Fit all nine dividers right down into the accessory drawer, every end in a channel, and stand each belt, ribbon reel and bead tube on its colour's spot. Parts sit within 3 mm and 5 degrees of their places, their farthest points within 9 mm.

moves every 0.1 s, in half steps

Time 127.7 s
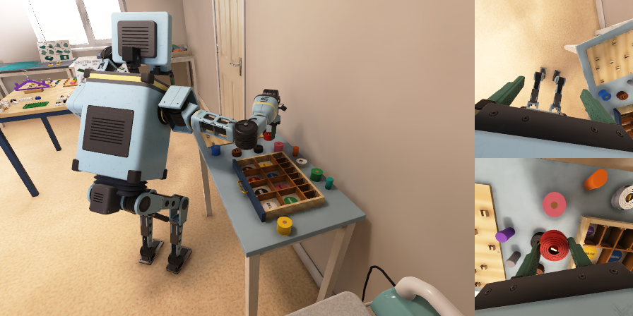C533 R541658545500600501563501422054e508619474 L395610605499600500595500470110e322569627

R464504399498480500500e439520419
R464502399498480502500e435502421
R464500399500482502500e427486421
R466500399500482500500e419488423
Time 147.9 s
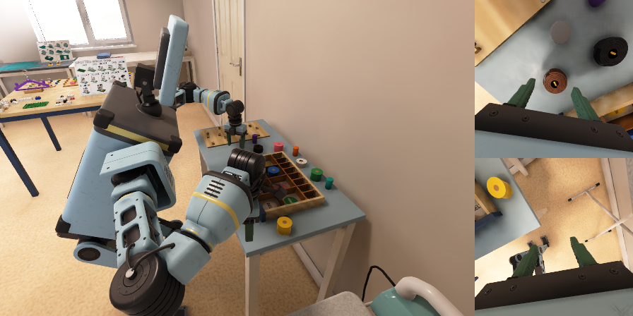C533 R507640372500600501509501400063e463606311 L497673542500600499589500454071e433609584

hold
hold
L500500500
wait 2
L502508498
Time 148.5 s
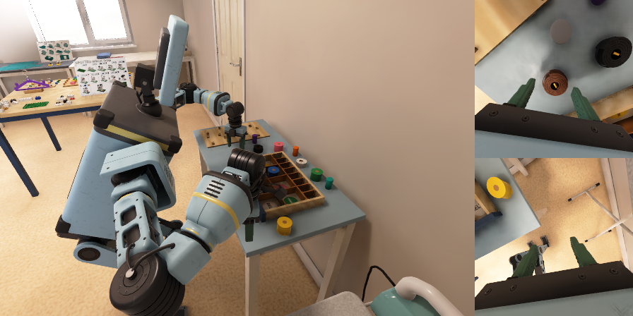C533 R507640372500600501509501400063e463606311 L497674542500600500589500454071e433609584

L502518496
L502526494
L502528494
L502526498
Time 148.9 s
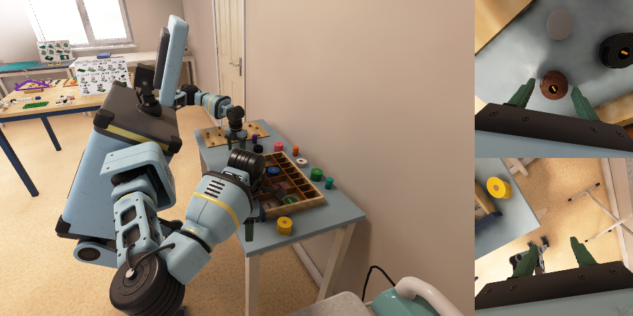C533 R507640372500600501509501400063e463606311 L498680541499600500589500454071e434611584

L500520500
L500514500
L500508500
hold
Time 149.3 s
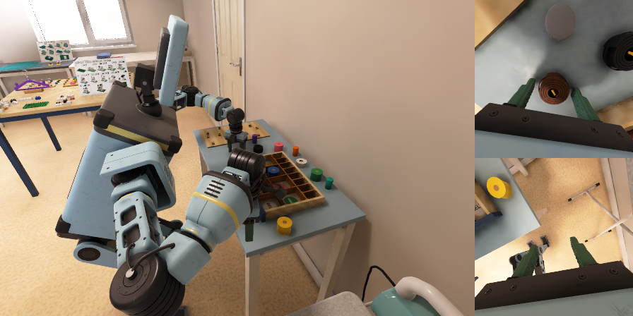C533 R507640372500600501509501400063e463606311 L498682541500600500589500454071e434613584

hold
L500500500502500500479
hold
hold
hold
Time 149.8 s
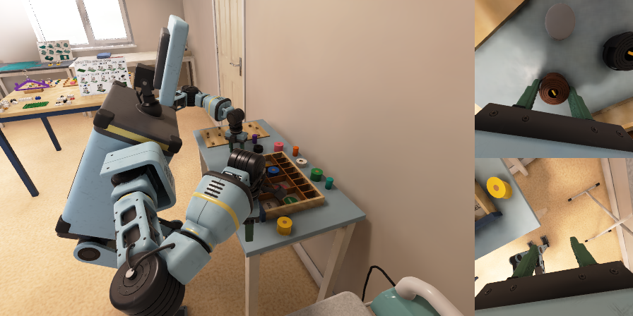C533 R507640372500600501509501400063e463606311 L498682541500600500589501454054e435613583

hold
L500500500500500500496
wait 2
L500484500
L500464500
L500438500e494470504
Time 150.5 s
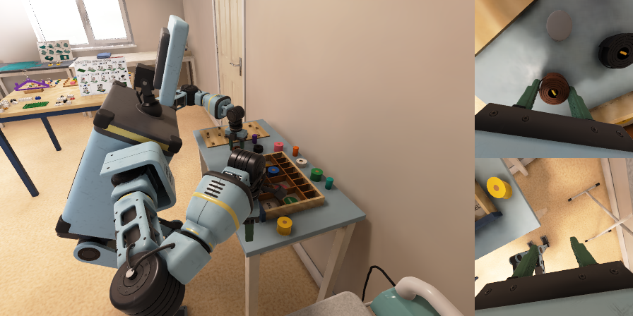C533 R507640372500600501509501400063e463606311 L498677541500600500589501454054e434612584

L500422494e496462502
L508426472e514468492
L519444446e536476479
L529468420e559484463
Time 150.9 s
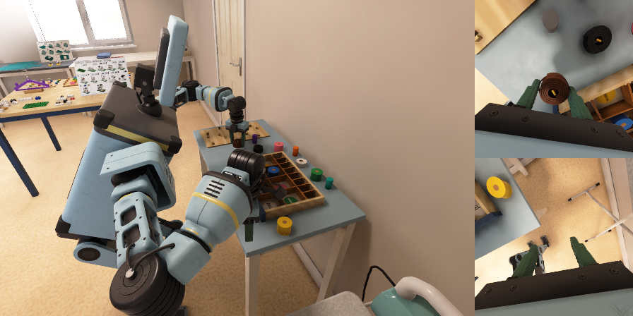C533 R507640372500600501509501400063e463606312 L500663534500600500589500454054e438605582

L534482403e571488451
L534494399498500500500e571492445
L534500399e569494439
L532508405
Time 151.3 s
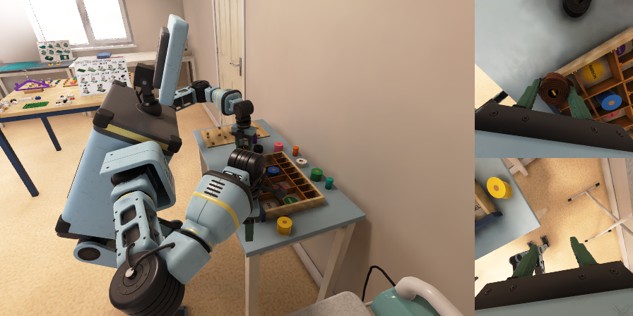C533 R507640372500600501509501400063e463606311 L508662512499600500589501454054e453603570

L529518414
L519526442
L512526470
L504520492
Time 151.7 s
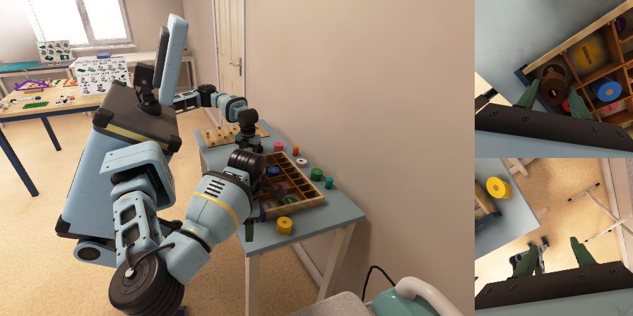C533 R507640372500600501509501400063e463606311 L512667501499600500589500454054e462605560

L500508500
L500502500
hold
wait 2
L500510502
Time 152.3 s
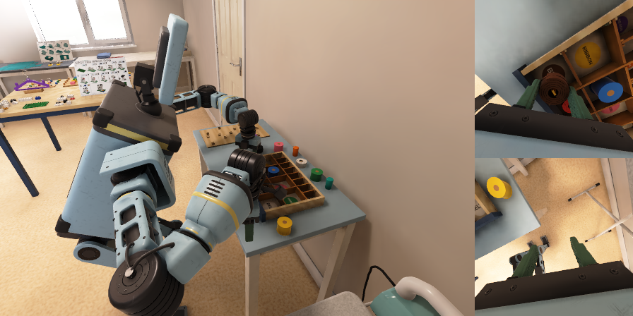C533 R507640372500600501509501400063e462606311 L512668501500600500589500454054e462606560

L500524502502500500500
L500536502
L500542500
L500540500
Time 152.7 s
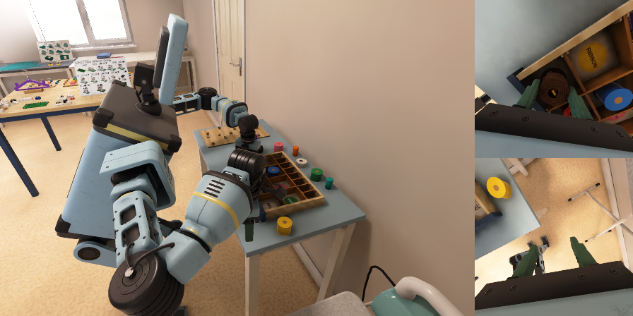C533 R507640372500600501509501400063e462606311 L512674501500600501589501454054e462610560

L500532500
L502522500
L500514500500500500510
L500506500500500500509
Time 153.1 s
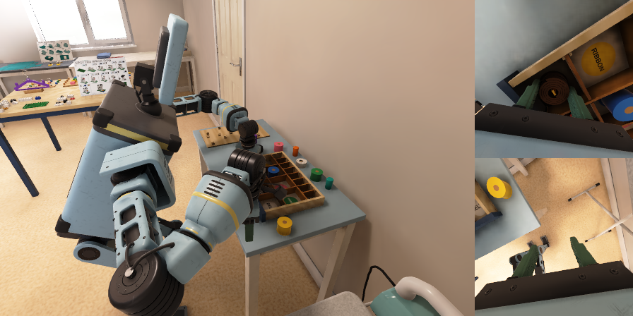C533 R507640372500600501509501400063e462606311 L512680501500600501589501454055e463613559

hold
hold
L500500500
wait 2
L500484500
L500464500
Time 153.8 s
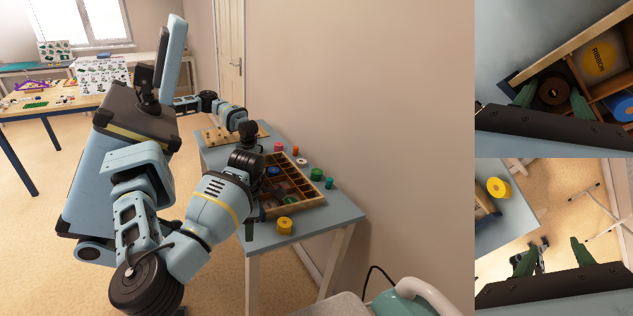C533 R507640372500600501509501400063e462606311 L512679501500600500589501454063e463613560

L500440502e498464504
L502426508500500500508e492456510
L511434536e484464518
L521456568
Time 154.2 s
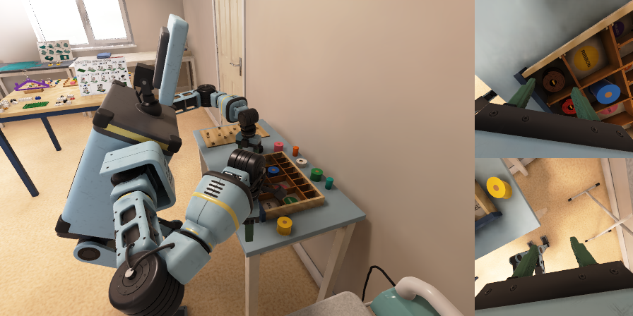C533 R507640372500600501509501400063e463606311 L513666505500600501589500454071e461605562

L529476592
L532490602
L534498605
L534502603e480500520
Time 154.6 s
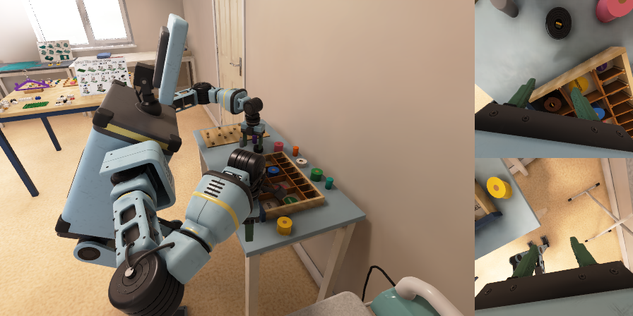C533 R507640372500600501509501400063e462606311 L519662526499600500589501454071e455605568

L534506603e482498516
L534512601
L527530586
L521544566
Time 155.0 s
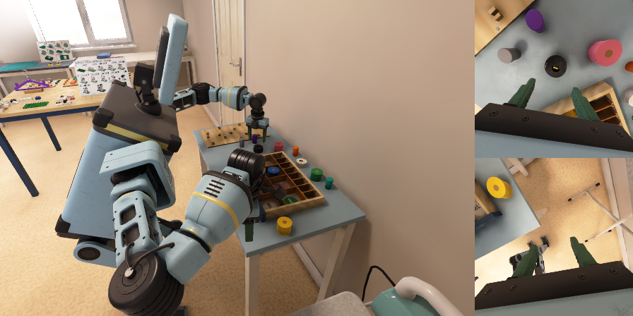C533 R507640372500600501509501400063e462606311 L526665545499600500589501454071e453606570

L511546536
L504540512
L500524500
L500512498
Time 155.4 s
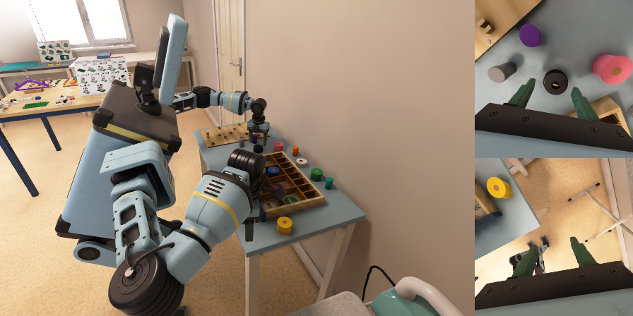C533 R507640372500600501509501400063e462606311 L527674551499600500589501454071e453611570

hold
hold
hold
L502508498
L502516496
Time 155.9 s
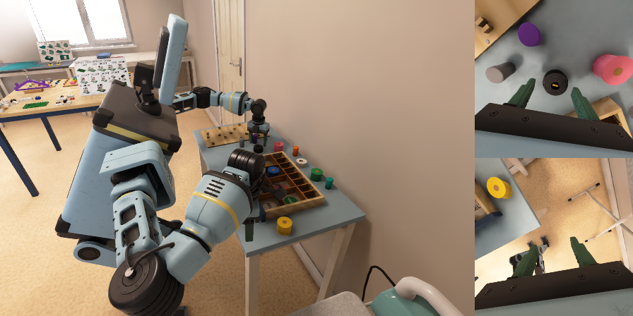C533 R507640372500600501509501400063e462606311 L528675551500600501589500454071e453611570

L504524494
L504528494
L502526496
L500520500
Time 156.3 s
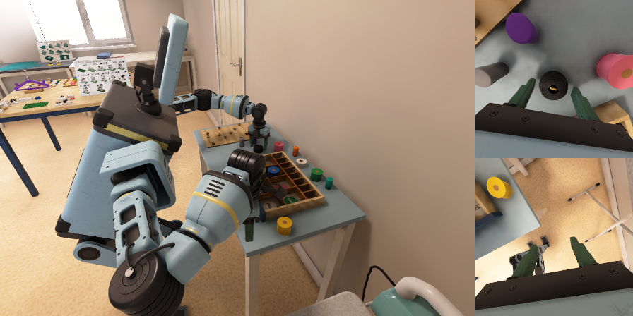C533 R507640372500600501509501400063e462606311 L528680550500600500589501454071e454614569

L500512500
L500506500
L500502500
L500502500500500500480
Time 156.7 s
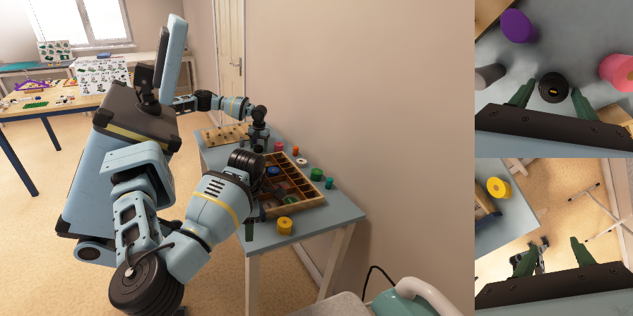C533 R507640372500600501509501400063e462606311 L528682550500600500589501454071e454615569

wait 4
L500500502500500500495
hold
hold
hold
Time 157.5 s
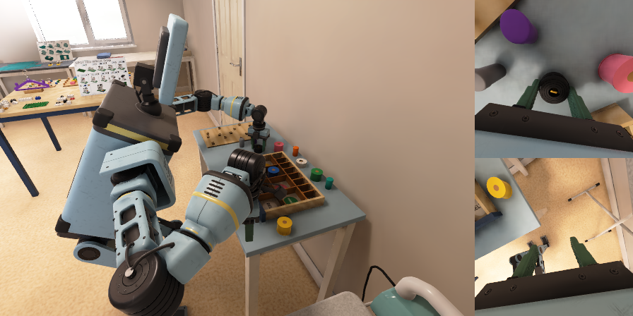C533 R507640372500600501509501400063e462606311 L528682550500600500589501454054e454615569

L500482500e498484502
L500462500
L500434498
L498418492
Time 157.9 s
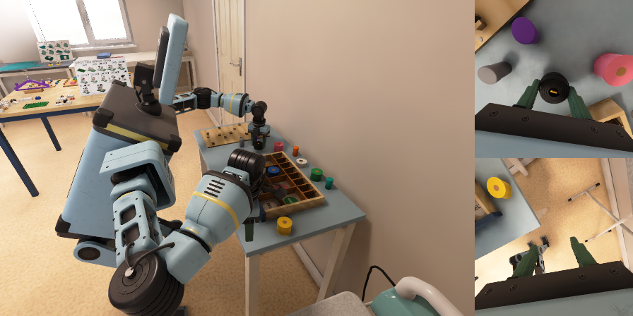C533 R507640372500600501509501400063e462606311 L528675550500600501589501454054e454611569

L499422466
L497440436e514470486
L497460410e524476476
L496476396e529484468
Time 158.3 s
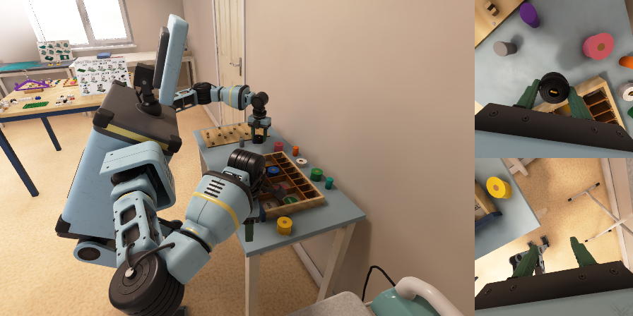C533 R507640372500600501509501400063e463606311 L528661538500600501589501454054e456604567

L496490388e529488464
L496496390
L496500390
L496500390
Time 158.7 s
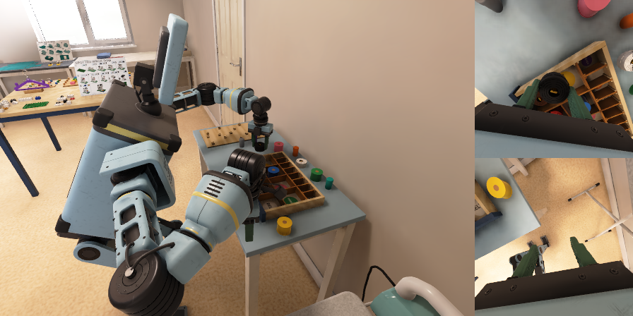C533 R507640372500600501509501400063e463605311 L527660514500600501589501454054e464603558

L496500388
L496500390498502500500e535494437
L496500390
L496500390
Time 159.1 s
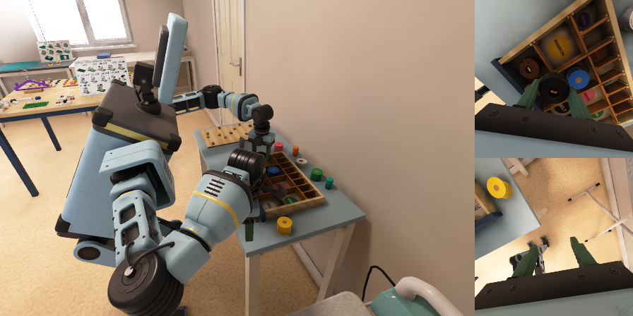C533 R507640372500600501509501400063e462605311 L526659490500600500589501454054e471602544

L496504390
L496504390
L496514396e523502418
L497526410
